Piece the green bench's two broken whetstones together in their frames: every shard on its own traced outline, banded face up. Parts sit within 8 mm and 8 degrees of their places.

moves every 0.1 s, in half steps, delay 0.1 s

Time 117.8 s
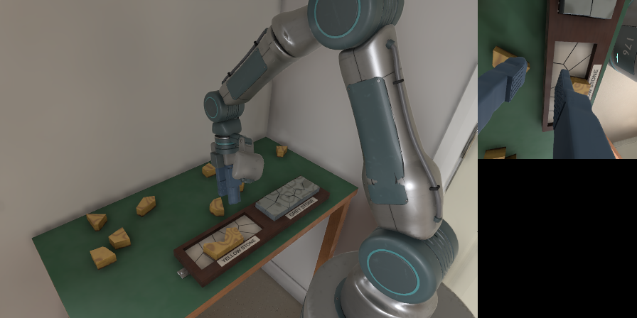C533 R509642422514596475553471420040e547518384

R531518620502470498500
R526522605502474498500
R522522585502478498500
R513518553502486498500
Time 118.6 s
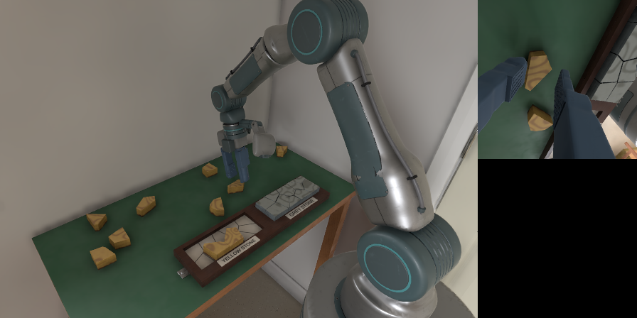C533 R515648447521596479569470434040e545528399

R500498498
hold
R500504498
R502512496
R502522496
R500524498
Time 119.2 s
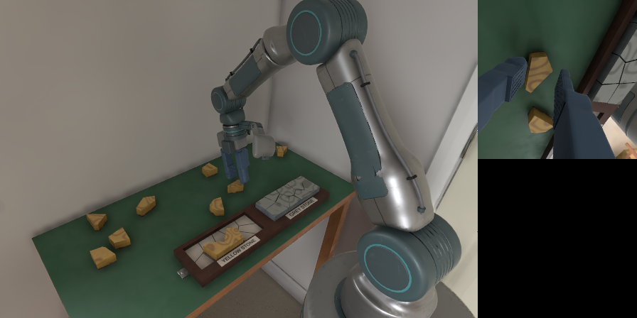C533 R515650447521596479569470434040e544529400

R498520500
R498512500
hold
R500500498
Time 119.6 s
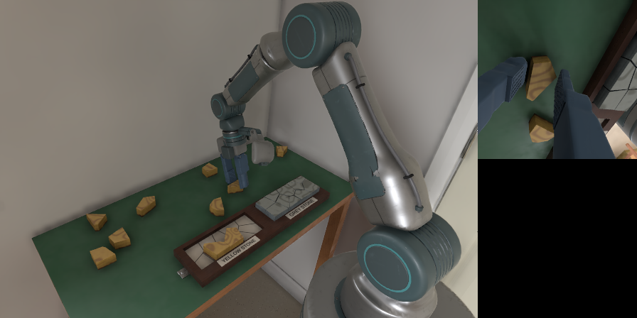C533 R515655448521595479569470434040e543531402

R500498498502500502483
hold
hold
hold
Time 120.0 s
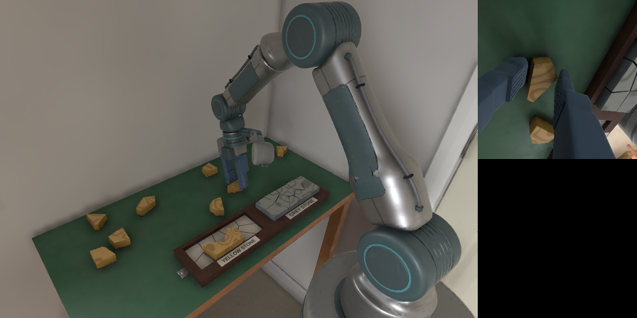C533 R515655448520596480569471433032e543531402

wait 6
R500496496
hold
hold
hold
R500490498
R500482496
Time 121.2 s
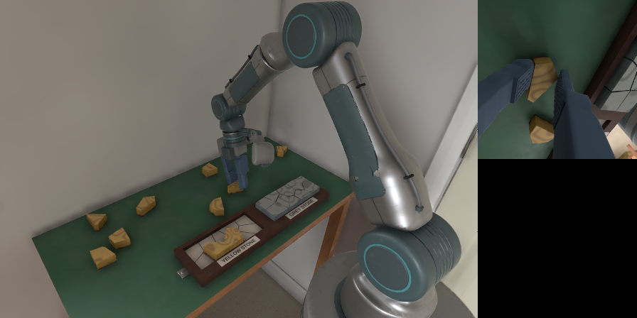C533 R515655447520596480569471433031e543531401

R499468494500496500500
R498458484500490500500
R492448459500472498500
R485446430500452498500
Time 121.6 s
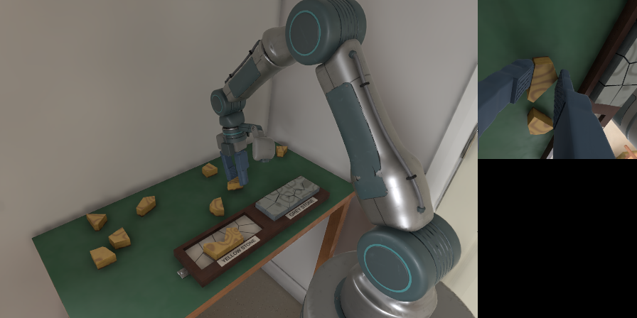C533 R514648445521596481572471437031e544526396

R476452399500428498500
R472466379498412498500
R469484368498406498500
R468500370498406498500
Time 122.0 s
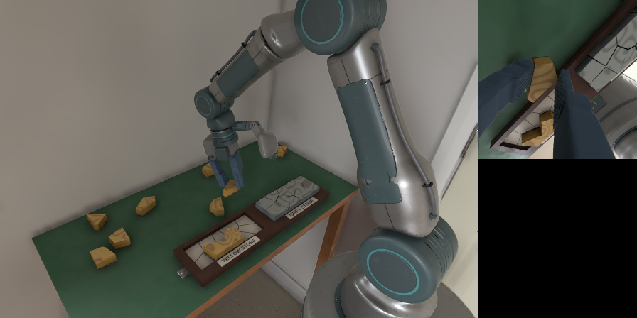C533 R509640424530595495594470482031e544517377

R473512385498418498500
R477516405498432500500
R484512440498456500500
R493508469498478500500
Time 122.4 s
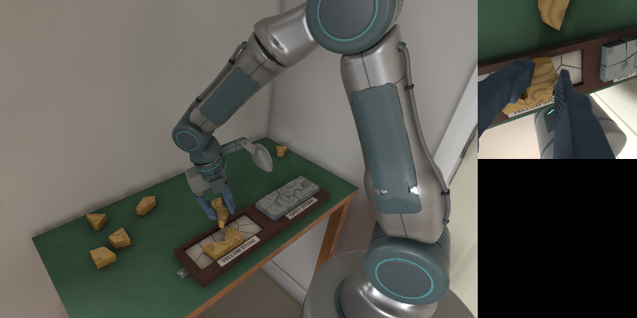C533 R504643402529595512588468534031e543514364

R499504490498494502500
hold
hold
R502496500500500500500
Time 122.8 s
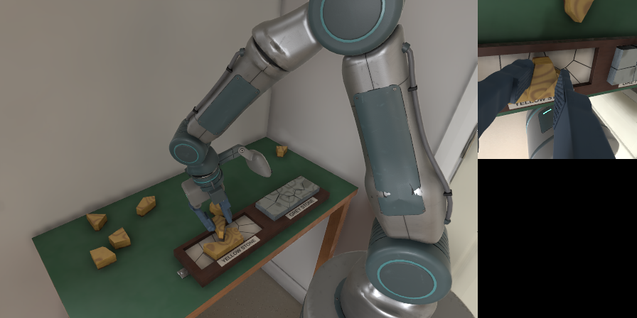C533 R503644400528595512586469540031e543513364

hold
R500502500
R502512498
R502520498
R504518496
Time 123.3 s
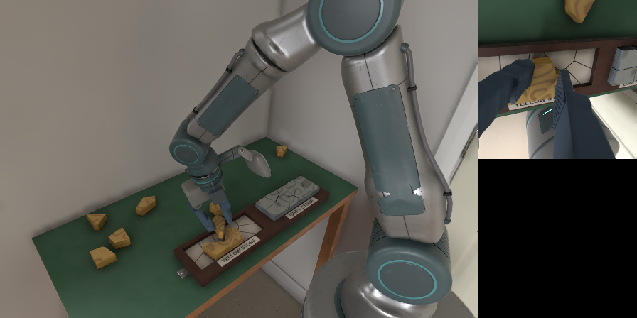C533 R503646400529595512586469540031e542514364

R504514496
R504512496
R502514498
R500512498
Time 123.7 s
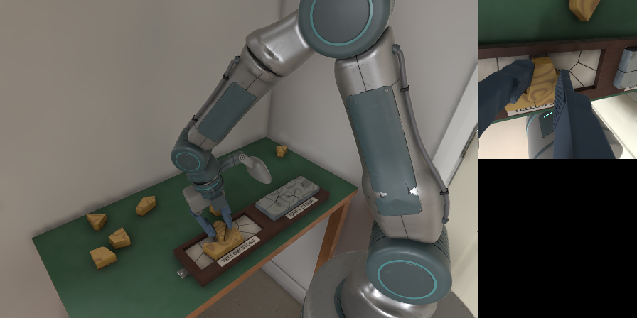C533 R503649400528595512586469540031e540515365

R500508498
hold
hold
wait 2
R502500500500500500510
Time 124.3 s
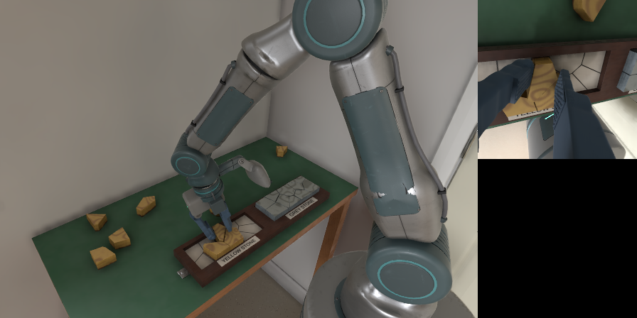C533 R503651400528595513586469540031e539516366

R502500500500500500505
hold
R504506500
R502498500
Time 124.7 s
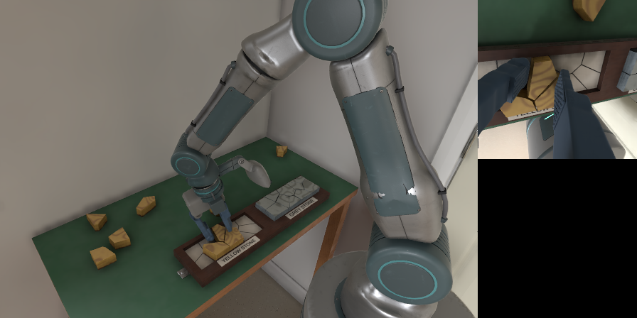C533 R503651400529595513586469540036e539516366

hold
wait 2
R502490500
R502480500
R502468504500504502500
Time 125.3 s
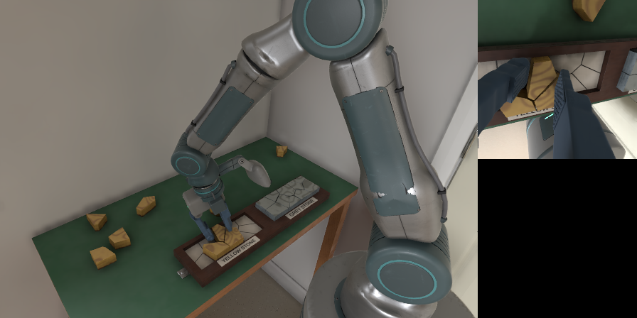C533 R503650400529595512586469540036e540515365

R499466514500510502509
R492474539497524506500
R483486569497542510500
R474494602497562514500
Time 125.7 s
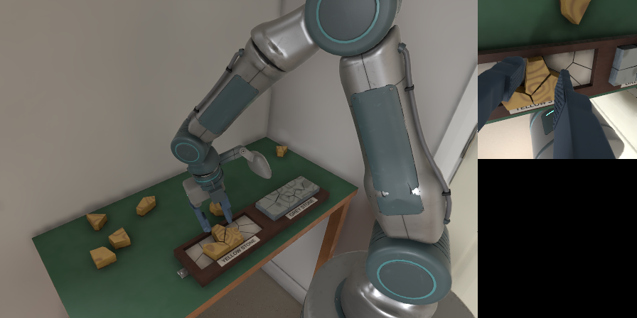C533 R502645405527596508591472530045e542515369

R468498625498578518500
R465504637502584520500
R464508641506586521500
R464514641508586519500
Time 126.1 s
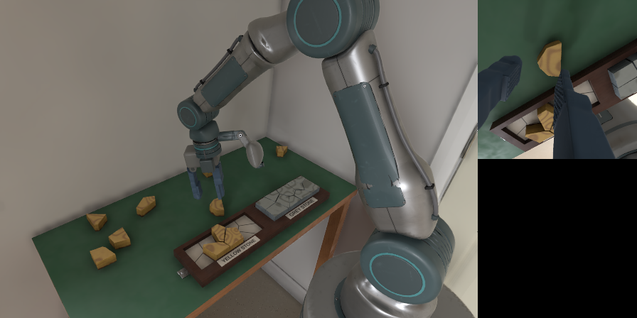C533 R495645431516599495596484477045e540523386

R464518639510584517500
R470520624513572515500
R474520600513560511500
R484514563509538509500
